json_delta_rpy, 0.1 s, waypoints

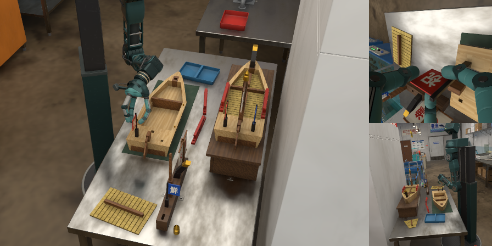R 6 -355 168, -26 -58 -77, 75 39 -54, 39, tips 0 -28 152, 24 14 152, -24 14 152. Base. Camera -146 -1732 1294, 20 74 -64, 97 -23 2

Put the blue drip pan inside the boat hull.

{"arm": {"position": {"x": 0.0, "y": 0.0, "z": 6.0}, "rotation": {"roll": 0.1, "pitch": 0.5, "yaw": -0.5}, "grip": 0.27, "thumb": {"thumb_x": 0.0, "thumb_y": -0.6, "thumb_z": 1.1}, "index": {"index_x": 1.1, "index_y": 0.4, "index_z": 0.0}, "middle": {"middle_x": -0.3, "middle_y": 0.3, "middle_z": 0.6}}}
